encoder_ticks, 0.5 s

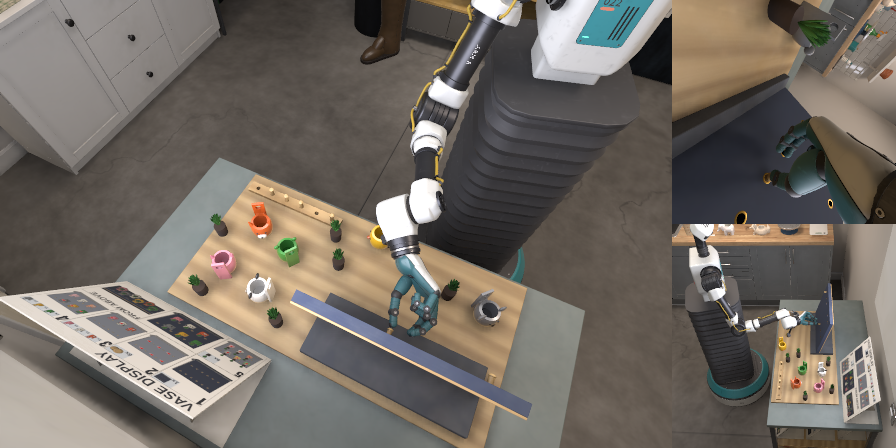R joints 13 17 92 51 -41 -128, 618 -289 141, 94 -24 -24, 19 95 -24, 26, tips 15 26 125, 24 67 126, 6 67 125, -10 41 66, -22 40 59. Torso joints 443. Base. Camera 856 -375 914, -49 -10 -86, -19 98 -1
2193,2243,3093,2634,1582,589,26,15,26,125,24,67,126,6,67,125,-10,41,66,-22,40,59,443,0,0,2048

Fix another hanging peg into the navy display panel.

2200,2242,3083,2637,1582,583,26,15,26,125,24,67,125,6,67,125,-10,41,66,-21,40,59,443,0,0,2048
